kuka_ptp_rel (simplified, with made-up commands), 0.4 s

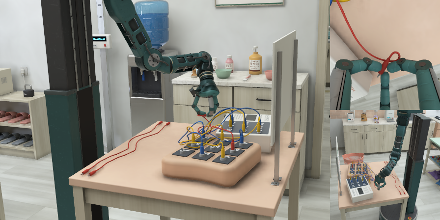R joints -54 20 71 -40 -103 -78, 363 265 68, -1 -4 -100, -58 81 -3, 12, tips 0 -16 136, 12 7 135, -12 7 135. Torso joints 824. Base. Camera 912 -1449 552, -39 89 -24, 92 39 -4

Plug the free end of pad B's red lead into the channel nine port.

PTP_REL {A1 -1.10, A2 -6.81, A3 6.45, A4 0.58, A5 16.02, A6 -15.74}
GRIP(0.4)
